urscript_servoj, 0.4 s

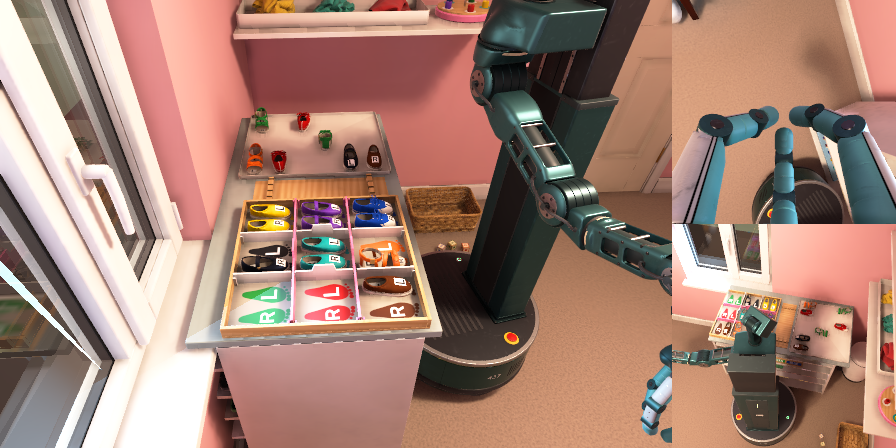R joints -90 62 47 1 -61 137, 135 698 84, 42 26 -87, 53 -85 0, 13, tips 0 -15 152, 13 7 152, -13 7 152. Torso joints 442. Base. Camera 694 870 758, -18 -74 -65, -97 24 -1
servoj([-1.5793, 1.0898, 0.8213, 0.0092, -1.0666, 2.3996])
rq_move(232)
set_thumb([0.000, -0.015, 0.152])
set_index([0.013, 0.007, 0.152])
set_middle([-0.013, 0.007, 0.152])
set_torso([0.442])
set_base([0.000, 0.000, 0.0000])

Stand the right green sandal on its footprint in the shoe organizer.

servoj([-1.5784, 1.0864, 0.8277, 0.0097, -1.0696, 2.3983])
rq_move(231)
set_thumb([0.000, -0.015, 0.153])
set_middle([-0.013, 0.008, 0.152])
set_base([-0.018, 0.002, -0.2032])
